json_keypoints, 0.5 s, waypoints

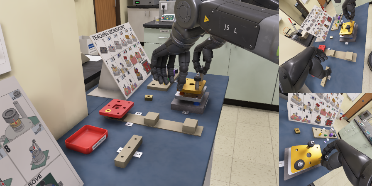R 400 -45 132, 0 0 -100, 75 -66 0, 18, tips 15 29 124, 24 61 125, 6 64 126, -10 43 56, -22 42 51. L 420 300 202, 0 0 -100, -71 71 0, 36, tips 15 -21 124, 21 -72 125, 4 -72 125, -12 -73 122, -27 -75 109. Base. Camera 264 906 439, 36 -84 -40, -92 -38 -2
{"right": {"points": [399.7, -45.7, 251.7, 385.6, -32.7, 131.8, 414.0, -57.8, 131.7], "thumb": [15.3, 29.5, 124.1], "index": [23.5, 60.9, 125.1], "middle": [6.2, 63.8, 125.7], "ring": [-10.0, 43.3, 55.8], "little": [-21.6, 41.6, 51.0]}, "left": {"points": [419.7, 300.1, 321.7, 399.9, 319.7, 201.7, 439.4, 280.1, 201.7], "thumb": [15.3, -21.1, 124.3], "index": [21.0, -72.0, 125.2], "middle": [3.9, -72.3, 125.1], "ring": [-12.3, -72.6, 121.5], "little": [-27.3, -74.8, 109.4]}, "base": [0.0, 0.0, 0.000]}

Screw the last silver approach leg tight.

{"right": {"points": [398.8, -45.5, 252.5, 398.9, -34.6, 132.5, 397.4, -57.4, 132.6], "thumb": [15.8, 42.4, 120.1], "index": [22.9, 55.7, 123.8], "middle": [5.7, 56.0, 122.8], "ring": [-10.2, 43.6, 55.6], "little": [-21.1, 41.1, 51.7]}, "left": {"points": [419.4, 299.7, 322.0, 399.7, 319.2, 201.9, 439.1, 279.7, 202.0], "thumb": [15.3, -21.3, 124.3], "index": [20.9, -71.6, 125.3], "middle": [4.0, -71.6, 125.1], "ring": [-12.3, -72.7, 121.6], "little": [-27.2, -74.7, 109.3]}, "base": [0.0, -0.1, 0.000]}
